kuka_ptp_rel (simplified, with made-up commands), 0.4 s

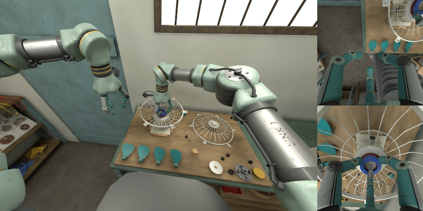R joints 103 -3 -110 60 -97 94 -124, 566 58 164, 0 0 -100, 91 -42 0, 45, tips 0 -29 145, 27 15 146, -27 16 146. L joints 123 49 -103 113 -103 113 -34, 424 242 299, 1 0 -100, 52 -86 1, 42, tips 0 29 146, 25 -15 146, -26 -14 146. Torso joints 350. Base. Camera 111 14 595, 76 10 -64, 13 -99 0

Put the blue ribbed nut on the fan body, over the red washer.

R: PTP_REL {A1 -0.52, A2 -0.02, A3 0.89, A4 -0.39, A5 -1.50, A6 1.00, A7 50.19}
R: GRIP(29.8)
L: GRIP(42.6)
